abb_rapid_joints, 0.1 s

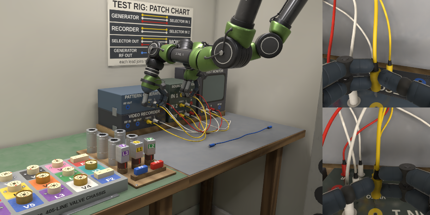R joints -32 21 71 -38 -108 -66, 530 -23 151, 5 -1 -100, -4 100 -1, 4, tips 0 -11 126, 12 11 129, -12 11 130. L joints -4 11 83 -20 -88 -97, 546 182 132, -1 -34 -94, 20 92 -34, 4, tips 0 10 126, 12 -11 129, -12 -11 130. Torso joints 758. Base. Camera -328 1110 413, 66 -72 -21, -73 -68 3
T_ROB_R: MoveAbsJ [-32.0,20.7,70.9,-38.1,-108.1,-66.4], vmax, fine, tool0;
T_ROB_R: g_MoveTo 4.3;
T_ROB_R: Set_thumb [0.0,-10.6,125.6];
T_ROB_R: Set_index [11.5,10.9,128.8];
T_ROB_R: Set_middle [-11.5,10.7,129.8];
T_ROB_L: MoveAbsJ [-3.5,10.9,83.3,-19.6,-88.1,-97.5], vmax, fine, tool0;
T_ROB_L: g_MoveTo 4.4;
T_ROB_L: Set_thumb [0.0,10.3,125.7];
T_ROB_L: Set_index [11.5,-11.2,129.2];
T_ROB_L: Set_middle [-11.5,-11.2,129.7];
Set_torso [757.5];
Set_base [0.0,0.0,0.0];

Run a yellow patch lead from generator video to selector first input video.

T_ROB_R: MoveAbsJ [-32.0,21.6,69.4,-38.0,-108.0,-66.3], vmax, fine, tool0;
T_ROB_R: g_MoveTo 0.0;
T_ROB_R: Set_thumb [0.0,-2.9,121.1];
T_ROB_R: Set_index [11.5,3.9,124.8];
T_ROB_R: Set_middle [-11.5,2.0,125.1];
T_ROB_L: MoveAbsJ [-3.4,11.3,82.7,-19.3,-87.5,-97.3], vmax, fine, tool0;
T_ROB_L: g_MoveTo 0.0;
T_ROB_L: Set_thumb [0.0,2.9,121.4];
T_ROB_L: Set_index [11.5,-4.6,125.6];
T_ROB_L: Set_middle [-11.5,-2.5,125.0];
